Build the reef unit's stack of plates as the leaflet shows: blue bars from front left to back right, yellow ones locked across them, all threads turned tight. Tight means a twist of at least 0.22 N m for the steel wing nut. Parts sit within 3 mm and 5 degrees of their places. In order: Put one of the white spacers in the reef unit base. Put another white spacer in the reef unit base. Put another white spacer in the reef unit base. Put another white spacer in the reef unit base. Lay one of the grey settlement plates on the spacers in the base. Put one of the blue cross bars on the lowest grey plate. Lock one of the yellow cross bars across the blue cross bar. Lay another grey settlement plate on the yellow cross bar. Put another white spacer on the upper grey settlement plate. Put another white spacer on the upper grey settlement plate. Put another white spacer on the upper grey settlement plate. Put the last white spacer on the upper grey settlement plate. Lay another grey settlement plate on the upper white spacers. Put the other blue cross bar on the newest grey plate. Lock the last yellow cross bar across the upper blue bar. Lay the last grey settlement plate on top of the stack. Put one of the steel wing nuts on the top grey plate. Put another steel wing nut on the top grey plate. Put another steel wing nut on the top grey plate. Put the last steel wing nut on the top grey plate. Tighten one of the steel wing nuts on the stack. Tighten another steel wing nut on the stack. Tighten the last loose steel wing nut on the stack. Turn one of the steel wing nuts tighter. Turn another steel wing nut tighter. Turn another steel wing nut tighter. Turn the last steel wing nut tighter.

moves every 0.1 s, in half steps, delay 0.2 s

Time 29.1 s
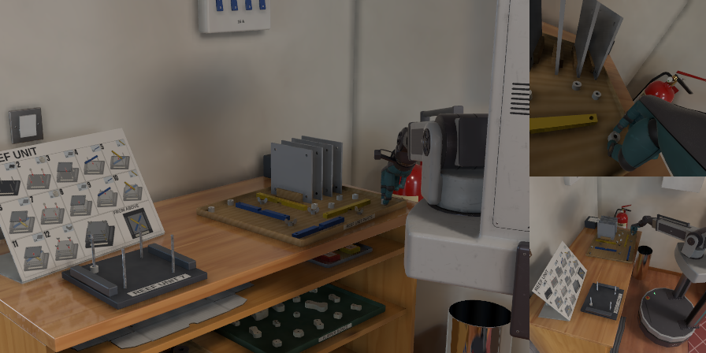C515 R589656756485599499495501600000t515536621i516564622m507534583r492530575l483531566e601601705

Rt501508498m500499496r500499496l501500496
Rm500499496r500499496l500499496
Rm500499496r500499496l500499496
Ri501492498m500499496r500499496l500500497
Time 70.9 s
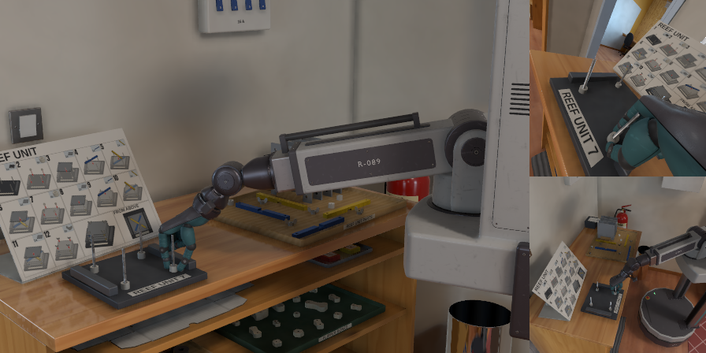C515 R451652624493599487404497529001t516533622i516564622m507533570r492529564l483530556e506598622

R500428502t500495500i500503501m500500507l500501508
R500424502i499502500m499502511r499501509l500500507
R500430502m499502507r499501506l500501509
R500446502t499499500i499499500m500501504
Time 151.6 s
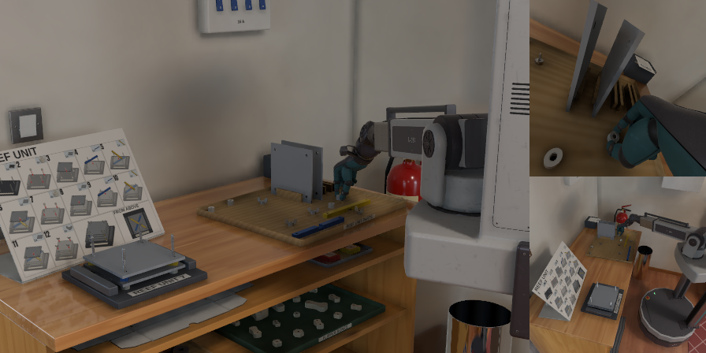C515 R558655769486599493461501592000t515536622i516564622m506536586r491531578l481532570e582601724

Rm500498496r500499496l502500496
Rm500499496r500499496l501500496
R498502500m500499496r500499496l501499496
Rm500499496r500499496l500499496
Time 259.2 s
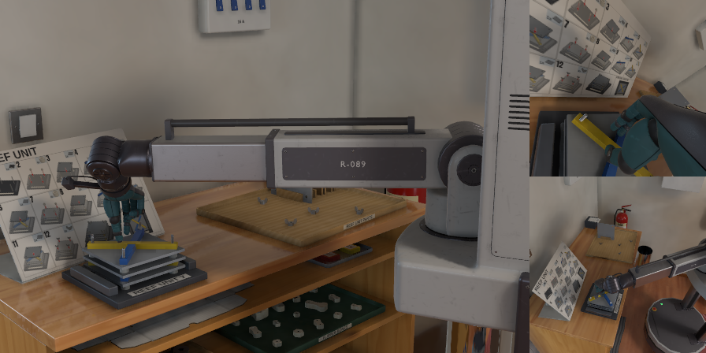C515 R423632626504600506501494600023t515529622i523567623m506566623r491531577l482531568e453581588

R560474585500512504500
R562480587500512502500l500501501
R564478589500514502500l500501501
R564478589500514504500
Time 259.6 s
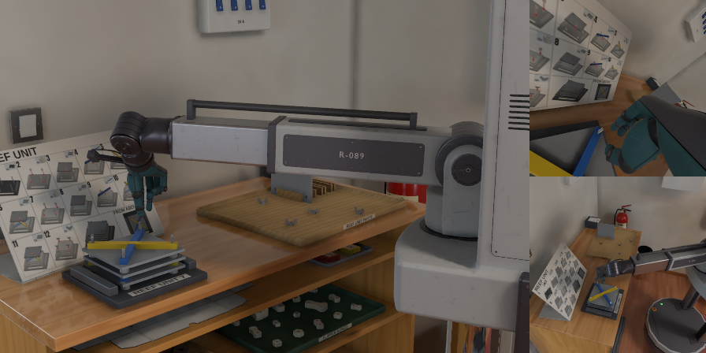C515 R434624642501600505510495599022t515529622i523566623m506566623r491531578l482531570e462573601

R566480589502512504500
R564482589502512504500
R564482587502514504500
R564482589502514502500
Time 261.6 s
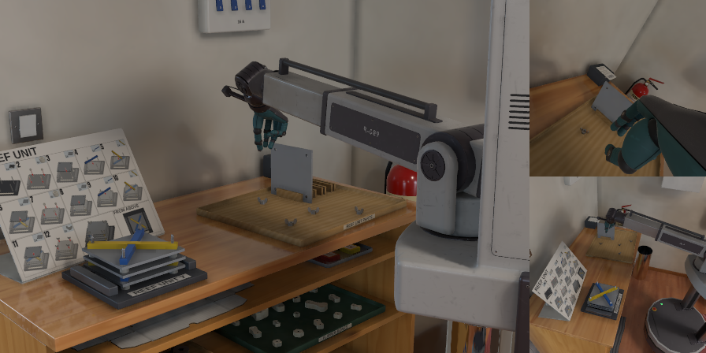C515 R503610741490599508557499582022t515529622i523566623m506566623r491531578l482532570e512561687

R564500587504512502500
R562500585504512502500
R556502576502512502500
R540514553502508502500
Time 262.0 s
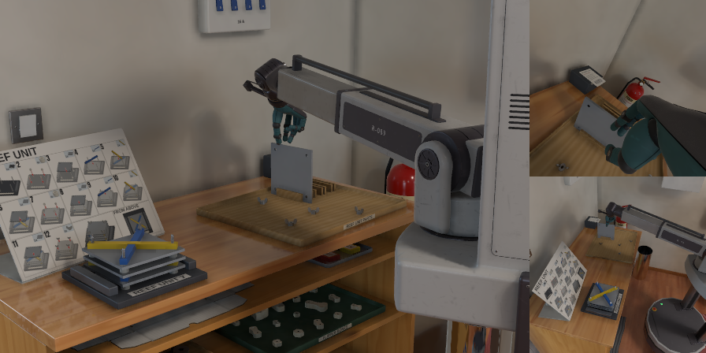C515 R517611761488599510565500576022t515529622i523566623m506566623r491531578l482532570e522561706

R520524526502504502500
R509518509502502500500
hold
hold
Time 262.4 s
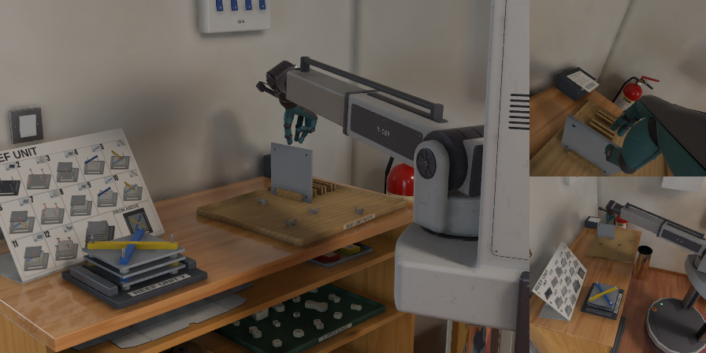C515 R524613771487599511569501573022t515529622i523566623m506566623r491531578l482532570e528563718

hold
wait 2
R500500496
hold
hold
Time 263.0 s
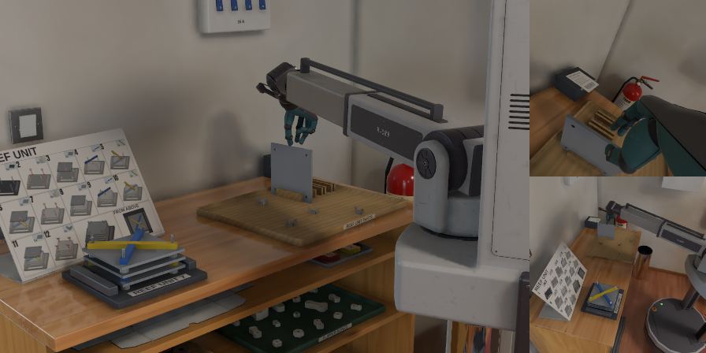C515 R524614772488599511569500572022t515529622i523566623m506566623r491531578l482532570e528564718

hold
R500516498
R500530500
R500534500
R502532500
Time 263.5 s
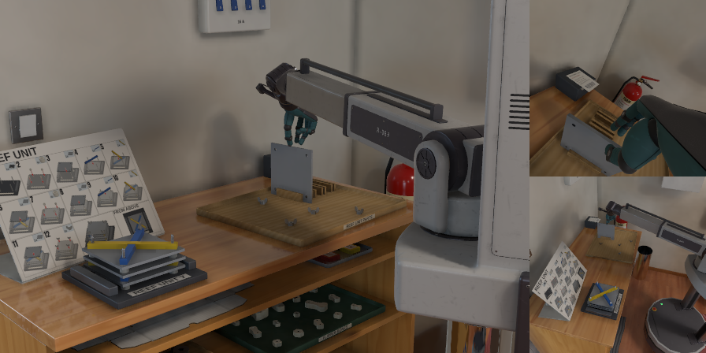C515 R524616771488599511569500572022t515529622i523566623m506566623r491531578l482532570e528565717

R502530498
R502526498
R502516498
hold
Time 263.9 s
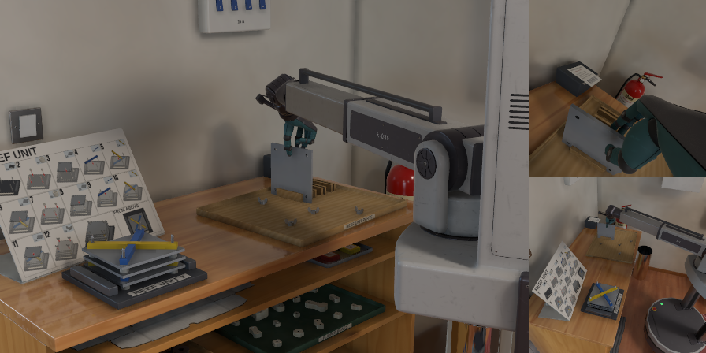C515 R524623771488599511569500572022t515529622i523566623m506566623r491531578l482532570e527572718

hold
hold
Rt500504500i501493499m500497500
Rt500505500i501492499m500495500
Rt500505500i500493499
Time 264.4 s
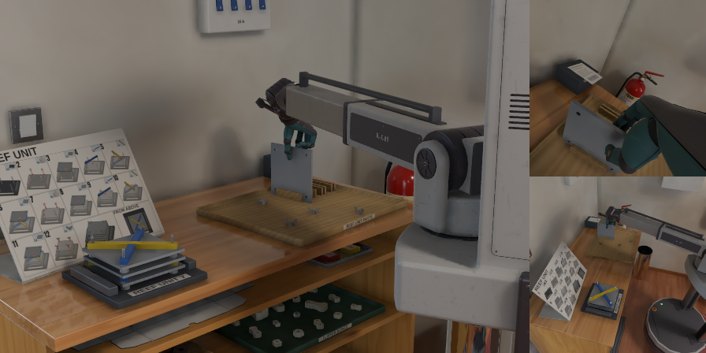C515 R524625771488599511569500572022t515529622i523566623m506566623r491531578l482532570e527573718

Rt500505500i500495499m500495500
Rt500504500i500495499m500495500
Rt500504500i500495499m500495500
Rt500504500i500495499m500495500
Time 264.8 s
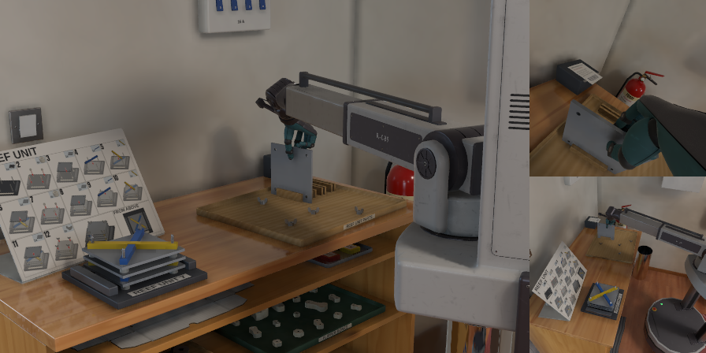C515 R524625771488599511569500572008t515535622i524557622m506560623r491531578l482532570e527573718

Rt499500500i499500500m500495500
Rt500500499m500495500
Rt502519492i497491497m500493496r500500498l501500499
Rt505536480i496482492m499485490r500499496l501499496
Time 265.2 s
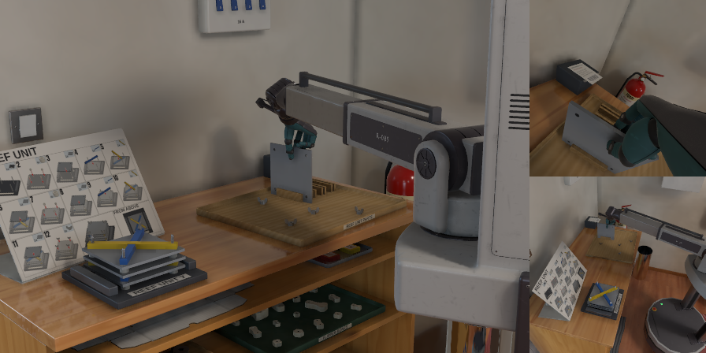C515 R524625771488599511569500572004t515536623i524555621m506555623r491531578l482532570e527573718

Rt508545469i495477488m498479485l502499496
Rr500499496l502499496
Rr500499496l502500496
Rt508542470r500499496l501499496
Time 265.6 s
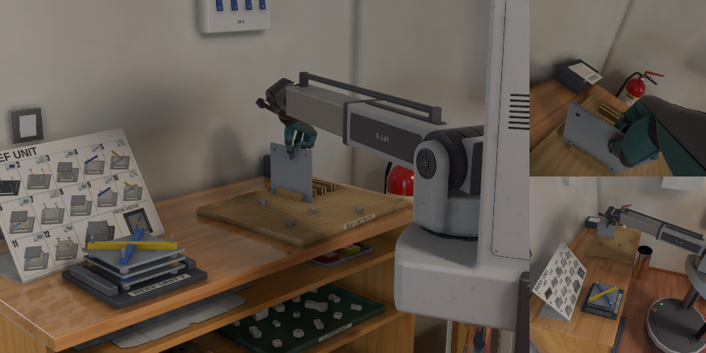C515 R524625771488599511569500572000t515539622i523553621m505553622r491530575l483531566e527574718

Rr500499496l501499496
Ri494477488r500499496l500499496
Rl501499502
hold
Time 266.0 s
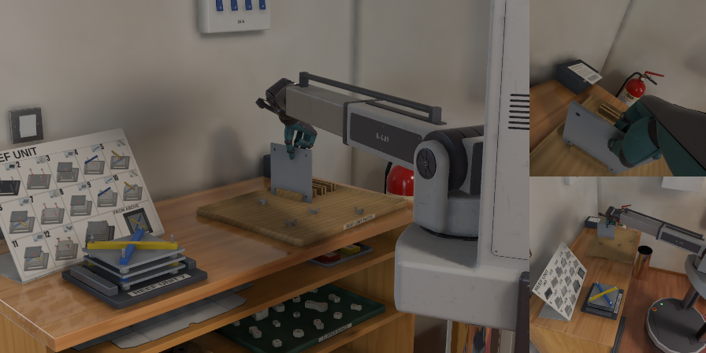C515 R524625771488599511569500572000t515539621i523553621m506554622r492529571l484530561e527574718

hold
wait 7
R500476498
R504452502
R517448515
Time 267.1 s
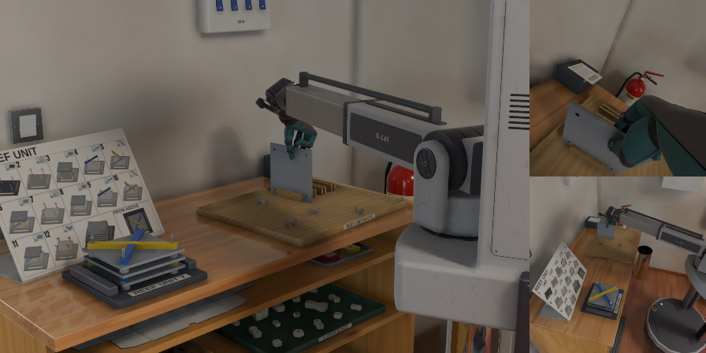C515 R524625771488599511569500572000t515539621i524553621m506554622r492529571l484529562e527574718

R524456524498494496500
R505464510497480490500
R477468486493466483500
R451470458492460477500
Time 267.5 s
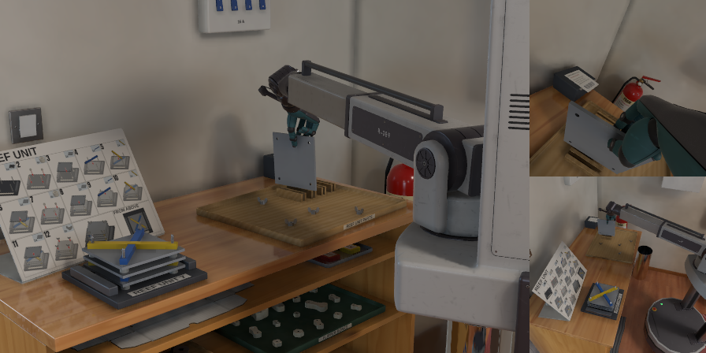C515 R526616774488599511569500573000t516539621i524553621m506553622r492529571l484529562e530565721

R432468441492456475500
R425468432492454475500
R425468428490454475500
R427470428490454475500
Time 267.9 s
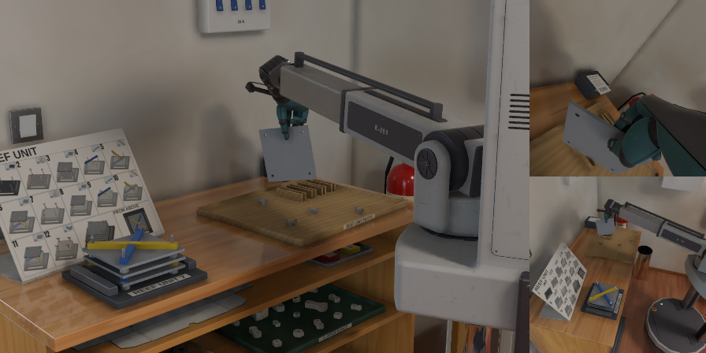C515 R519610769501600504548496588000t516539621i524553621m506553622r492529571l484529562e522559714

R429470429492454475500
R435472427492456475500
R437474425492454473500
R441474425494454473500
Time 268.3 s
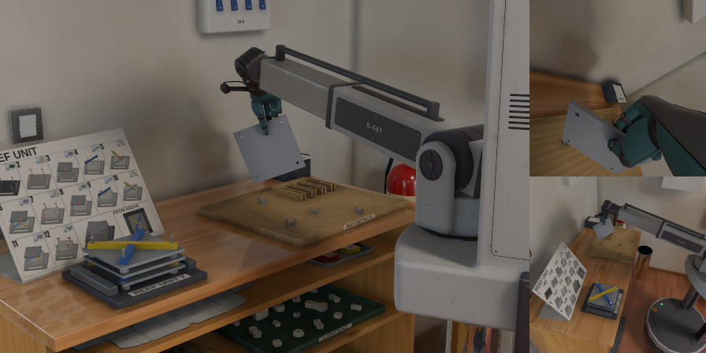C515 R503603754520598501513497599000t516539621i524553621m506553622r492529571l484529562e509553700

R443476426494454473500
R445478426494456473500
R449480428494456473500
R451480426496456474500
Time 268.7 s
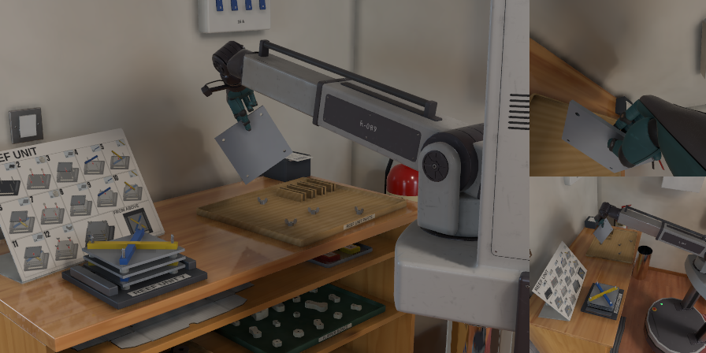C515 R488596736541591507474504596000t516539621i524553621m506554622r492529571l484529562e498549684

R453482426496456474500
R456486424496454472500
R459490425498454472500
R461492425500456472500
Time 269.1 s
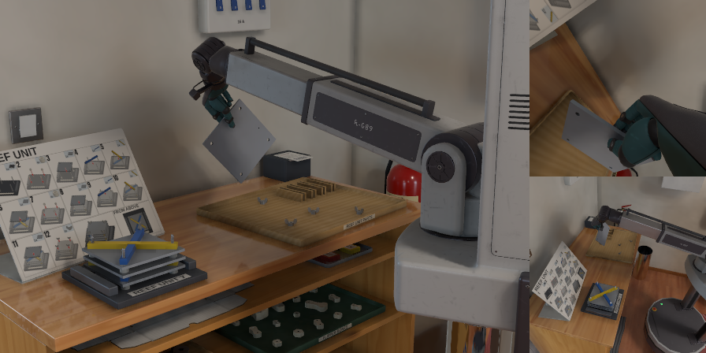C515 R477592720554582521445515582000t516539621i524553621m506554622r492529571l484529562e490546669

R463492427500456472500
R463496425500456470500
R465498425500456470500
R467500427500456470500
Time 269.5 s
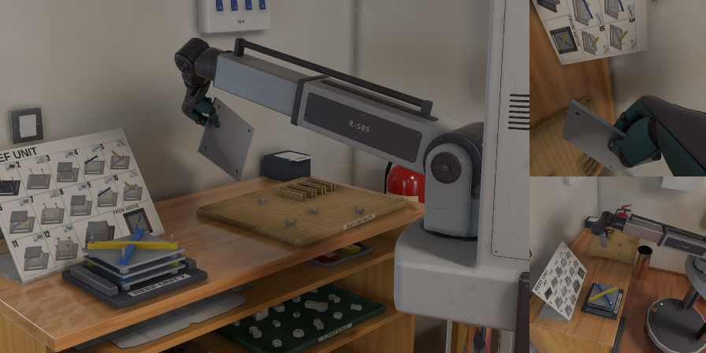C515 R468589705560569541425530559000t516539621i524553621m506554622r492529571l484529562e484546652

R469504428502456472500
R471508428504456472500
R473508428504456470500
R473512426504456470500
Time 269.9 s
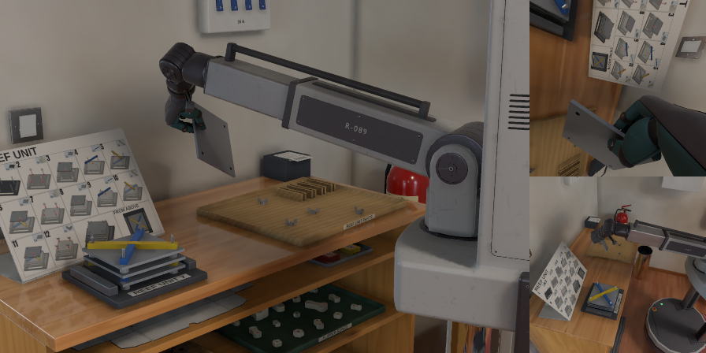C515 R459589689556555562418548532000t516539621i524553621m506554622r492529571l484529562e479548636

R473514426506458470500
R477516428506458472500
R477518428506456472500
R479522426508456471500
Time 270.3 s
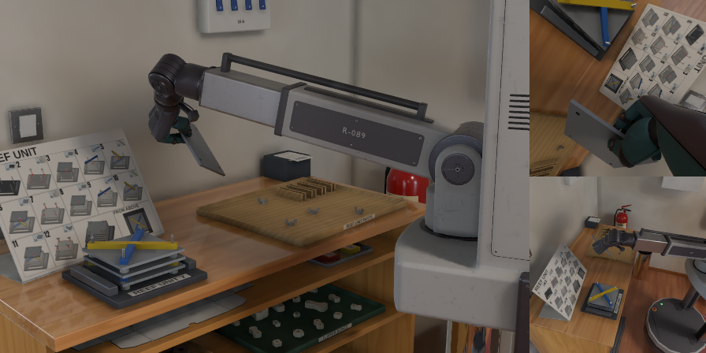C515 R452591673543540581425565508000t516539622i524553621m506553622r492529571l484529562e477552620

R481526426510458471500
R483528427510456473500
R483526429510456473500
R485530427512458471500
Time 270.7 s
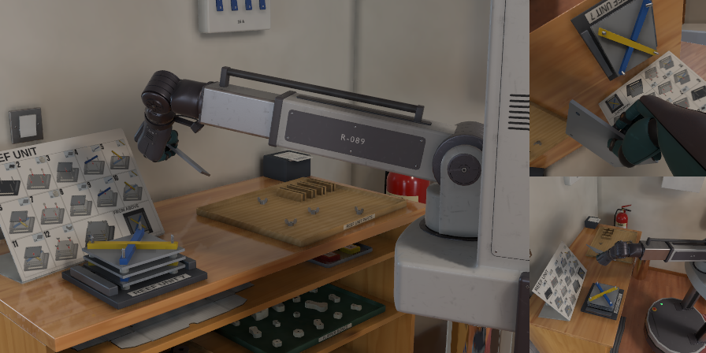C515 R447595659524529593439579491000t516539622i524553621m506553622r492529571l484529562e478558604

R485530427512458473500
R488532425512458473500
R492536425514458473500
R492538425514456473500
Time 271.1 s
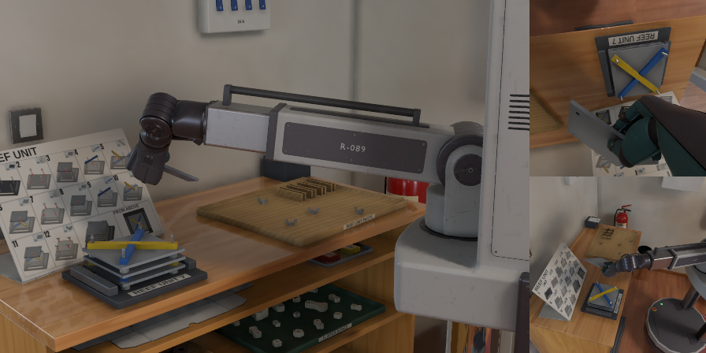C515 R441601641493517598466592482000t516539622i524553621m506553622r492529571l484529562e480566589

R492538425514458473500
R493542429514460475500
R493546435514462477500
R495544456509472485500
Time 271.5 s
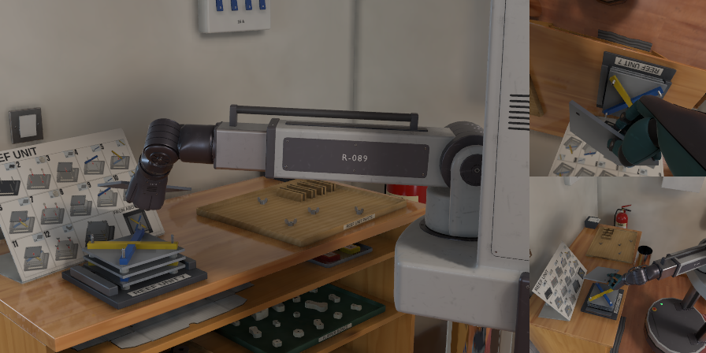C515 R438609624464511593492599485000t516539622i524553621m506553622r492529571l484529562e484574576

R498538474505484490500
R501522488
hold
hold
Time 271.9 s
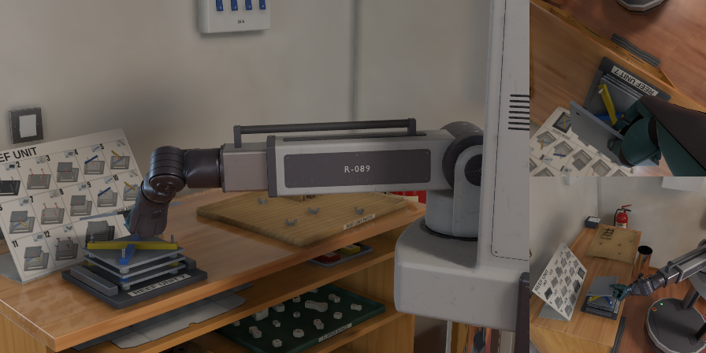C515 R435618614447510584507599492000t516538622i524553621m506553622r492529571l484529562e486583568

hold
hold
hold
R504500502
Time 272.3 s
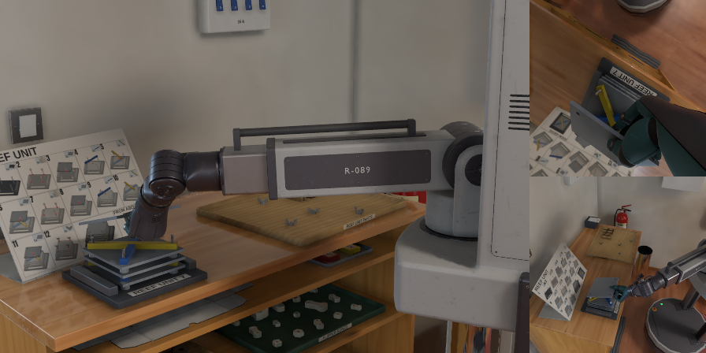C515 R435620612446511584508599492000t516538622i524553621m506553622r492529571l484529562e486583568

hold
hold
hold
R504510500508500503500
R504522500516500505500
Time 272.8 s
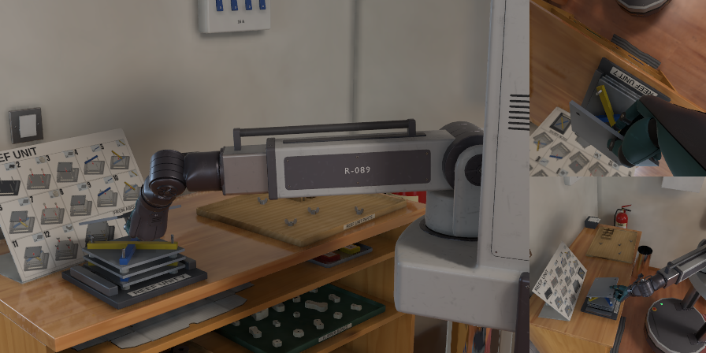C515 R435620613446511584508599492000t516538622i524553621m506553622r492529571l484529562e486583568

R504526498518500507500
R504526498516500507500
R504526498512500505500
R504524498508500503500
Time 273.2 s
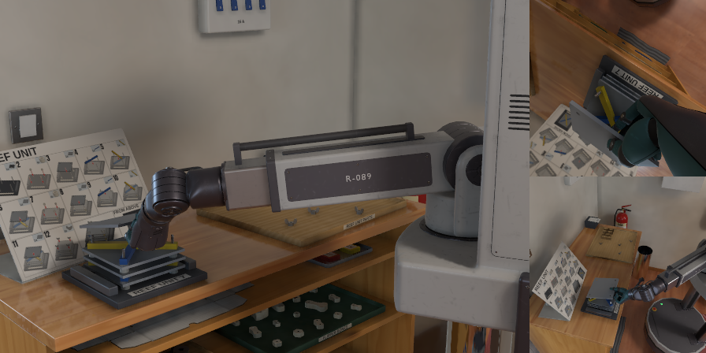C515 R436624613446500584504600503000t516538622i524553621m506553622r492529571l484529562e487590566

R504514498
hold
R502500500
hold
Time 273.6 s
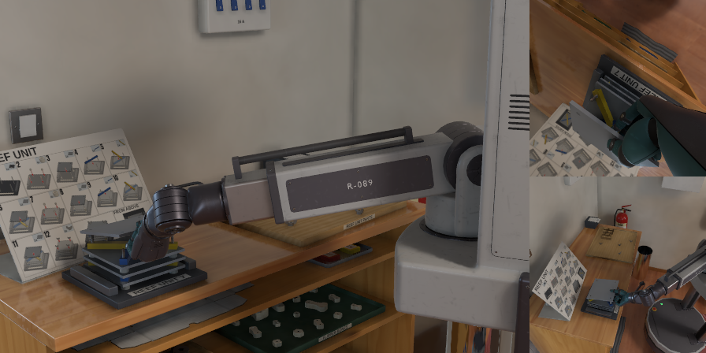C515 R436628612446495584503600507000t516538622i524553621m506553621r492529571l484529562e488596564

hold
R504502502502502500500
R502504502
R502506500
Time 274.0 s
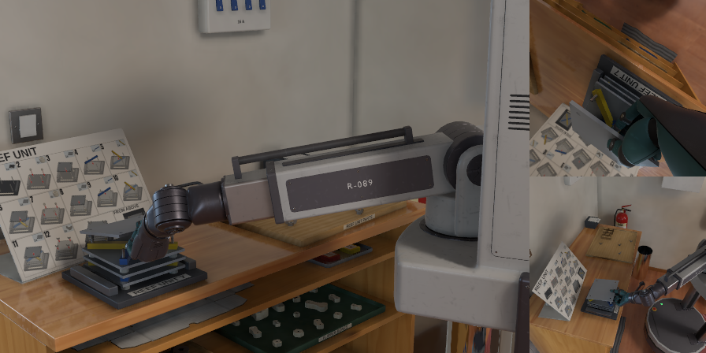C515 R436628612446496584503600507000t516538622i524553621m506553621r492529571l484529562e487596564

R502508500
R502508500
R502508500
R504508500
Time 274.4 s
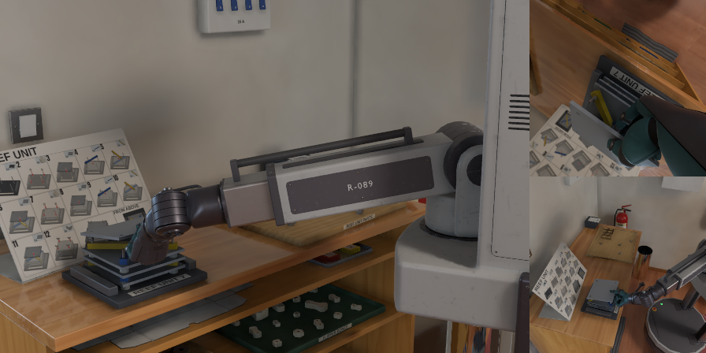C515 R436629612447495585503600508000t516538622i524553621m506553621r492529571l484529562e487597564

R504508500
R502504500
hold
hold
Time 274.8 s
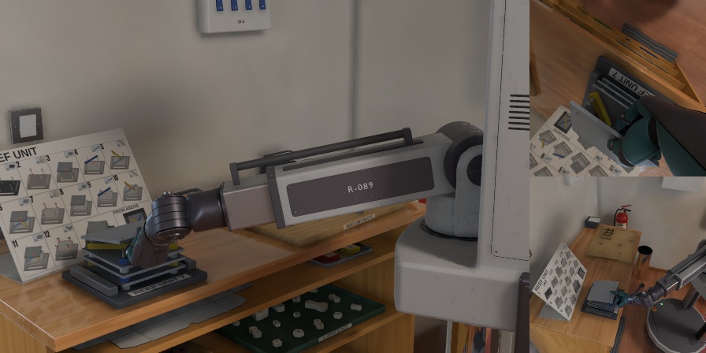C515 R436631612447495585503600508000t516538622i524553621m506553621r492529571l484529562e487599564

R507494492490502501500t505534480i495483492m499485491r500500498l500500502
R511488485480502502500t501513495i498494498m500495497r500500499l500500501
R513492485476500496500t500499500i499500500m500500499r499500500l501500500
R515500483475500490500i499500500m500500499r499500500l501500500
R513504485475500488500t500499499i500500499r500500499
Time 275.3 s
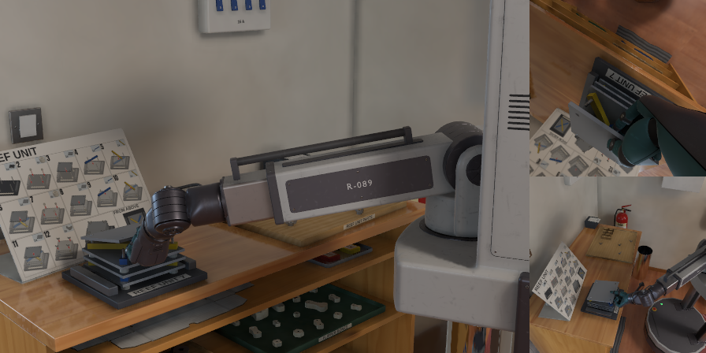C515 R436631612448501585503600500001t516538622i524553621m506554622r492529571l483529562e487596565

R507506492475500486500i500501500m500500499r500500499
R502508498473500484500t500498500i500502501m500502500
R502508500473500484500t500494500i500507502m500507501r500501502l500501502
R502506498475500484500t500493500i500511501m500512500r500501503l499502506
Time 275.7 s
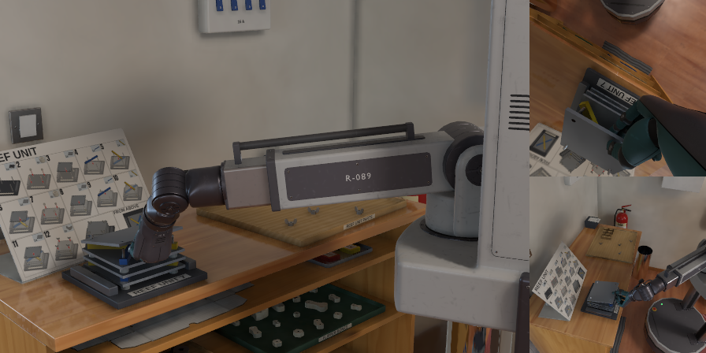C515 R438632609449522583512598481005t516536622i524555621m506556622r492529571l484529562e486589568

R504506498475500486500t500495500i500510501m500511500r500502504
R507506492477500486500t500498500i500506500m500505500r500501503
R511504489483500489500m500500501r500501503l500501502
R515500483490502493500t500501500l500501502
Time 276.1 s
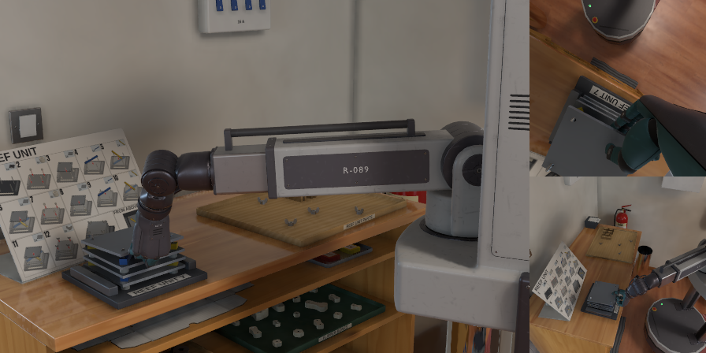C515 R438634608452541578522591465020t516530622i524565623m506565622r492530574l483530565e482584574

R518492477i500498500m500496500l500501502
R518468477i500497500l500501503
R517440481l500501502
R517424485
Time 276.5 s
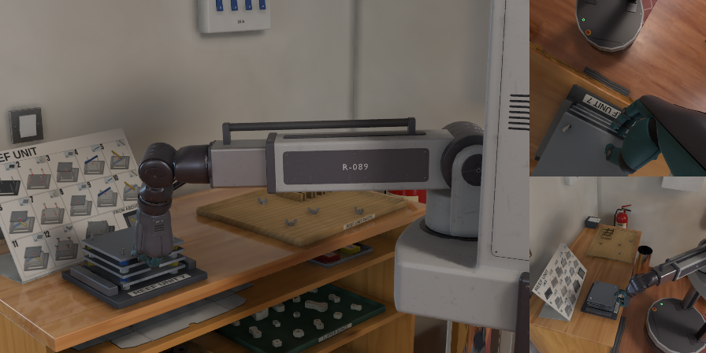C515 R441635604456553573528585455023t516530622i524568623m506567623r492531578l482531568e481581574

R515420487
R513434491
R508454495
R504476498
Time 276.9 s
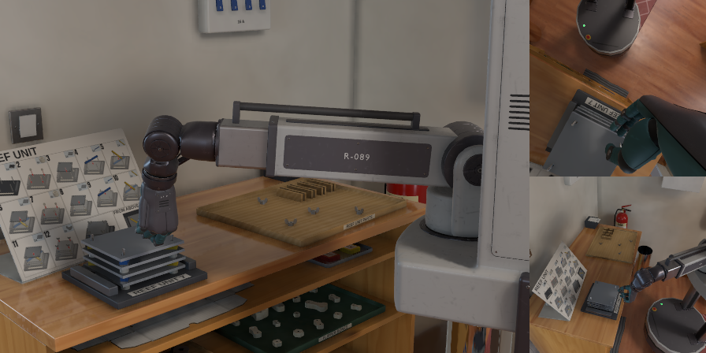C515 R444619600456553573528585455020t516530622i524565623m506565623r492531578l482532570e485569571

R504492500
hold
R502500500
hold
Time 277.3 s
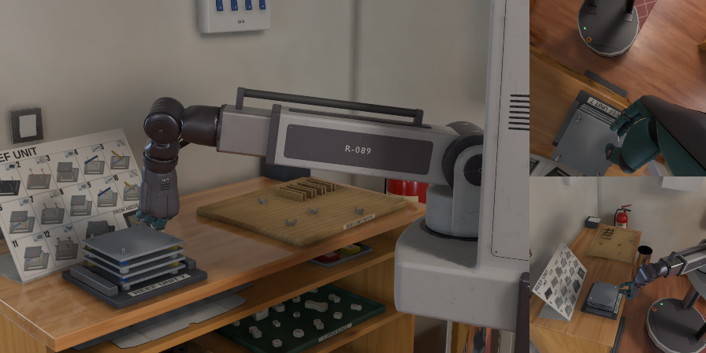C515 R445613600456553573528585455020t516530622i524565623m506565623r492531578l482532570e486564570

hold
Rt500499500i500502500m500499500
Rt499491502i499511501m499493496
Rt499477503i497525500m499482486
Rt500466501i495531497m499479478
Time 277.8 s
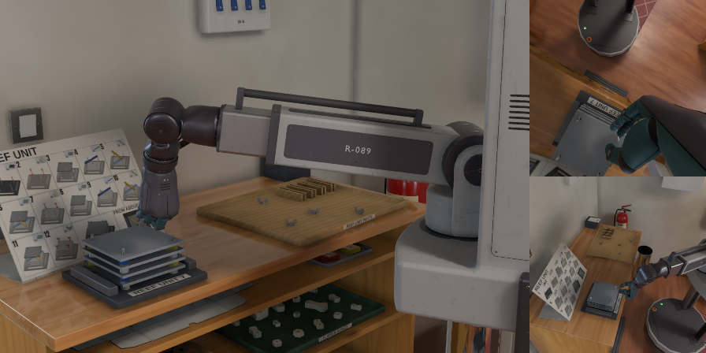C515 R445613600456552573528585455021t515530622i524567623m506565623r492531578l482532570e486564570

Rt500470498i495526495m500480471
Rt500481497i494515496m501489481
Rm501494490
Rm501498494
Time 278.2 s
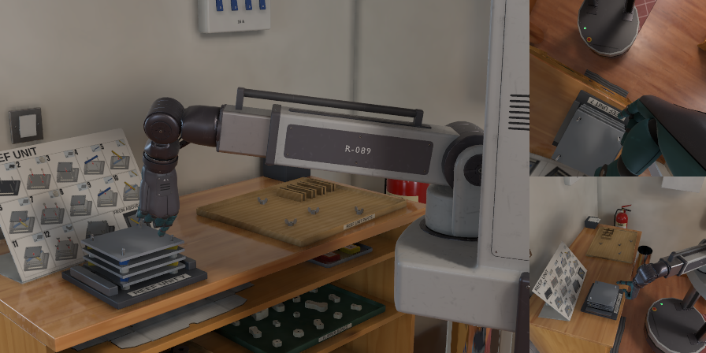C515 R445613600456552573528585455059t515495623i519600620m505540596r492531578l482532570e486564570

hold
R505502510498504502500t500503500i500497501
R508508529496514506500t500507500i500494502
R510514555493528512500t501510500i500491503
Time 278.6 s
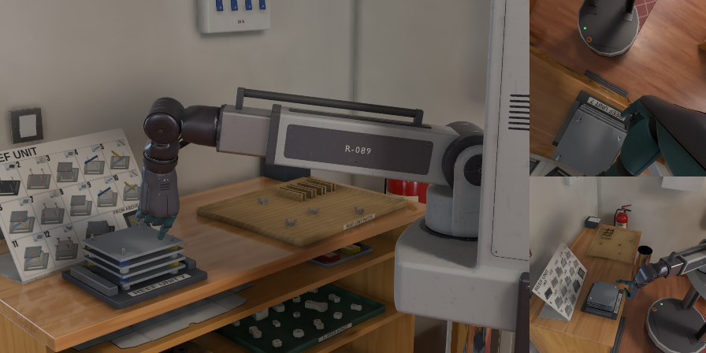C515 R445613600456553573527585455064t515491622i515603619m506537588r492531578l482532570e486564570

R512518579489540515500t500510499i499490502
R517524596487550519500t500510495i499490496
R522526606486556521500t500511488i500490491
R526526610486558521500t500510488i501490486
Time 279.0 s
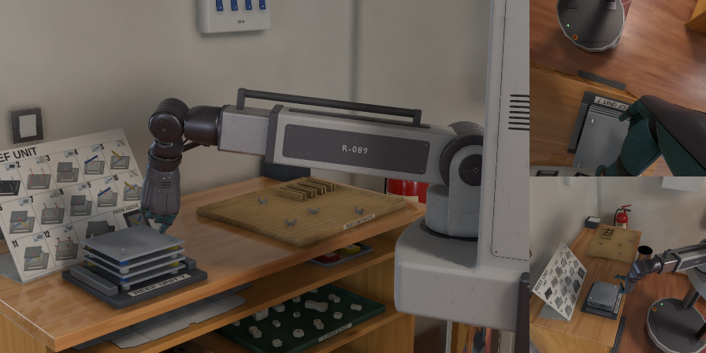C515 R447616614470554578507583445047t515502621i515592621m506537587r492531578l482532570e486565580

R530526609486556521500t501510489i502490487
R536528609486558523500t501509493i501490492
R540528607486560523500t501510495i501490497
R542526605488558523500t501510497i501494499
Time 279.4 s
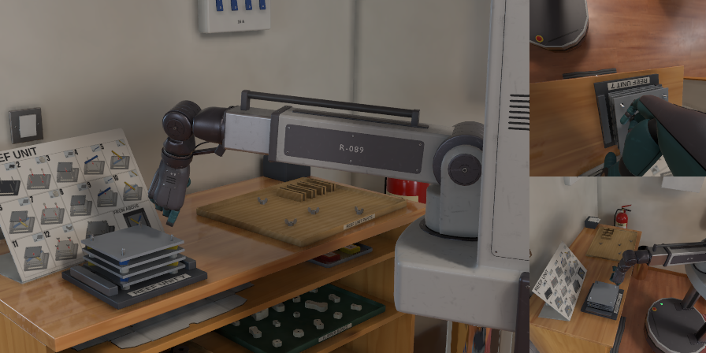C515 R454623638496560580469575442027t516516608i516579607m506537587r492531578l482532570e488569601

R546526606488558523500t501504499i501495500
R552526604488558523500t501503500i501496500
R557526602488560523500t500499499i500498499
R561526601488560525500t500509497i501490496m500499497r500499497l501500498
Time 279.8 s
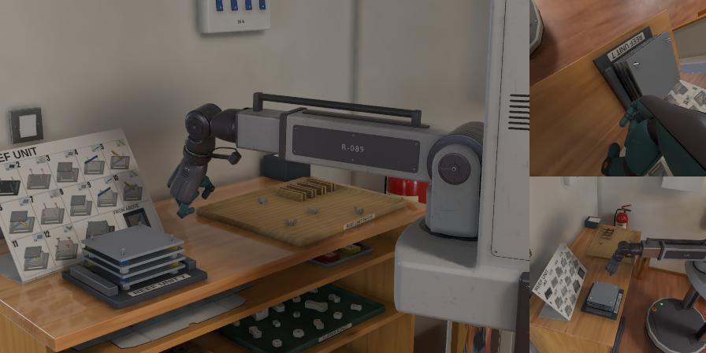C515 R464629661519569569433561457013t517525604i517570605m506537587r492531578l482532570e495573623

R565524599488558525500t500500499i500499500m499500500r499500500l500501501
R569524597488560525500t500502500i500497500m499500500l500500501
R571524596490560525500t500497502i499504502m500500501r500500501
R575522592492558525500t500499501
